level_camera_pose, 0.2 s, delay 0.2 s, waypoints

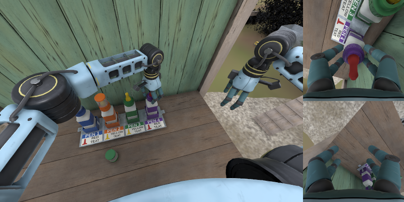R 327 373 305, -1 100 0, -49 0 -87, 67, tips 19 -42 131, 19 42 131, -19 42 131, -19 -42 131. L 0 439 371, 1 100 1, -64 0 77, 46, tips 19 31 131, 19 -31 131, -19 -31 131, -19 31 131. Base. Camera 613, 0 79 61, 100 0 0
R582593326499600500451500413067t500500500i500500500m500500500r500500500 L500610343501600501436500577046t500500500i500500500m500500500r500500500 B500500500

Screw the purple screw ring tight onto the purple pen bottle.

R582593326499600500451500413068t500499500 L500610343500600500401500513046m500499500 B499500500
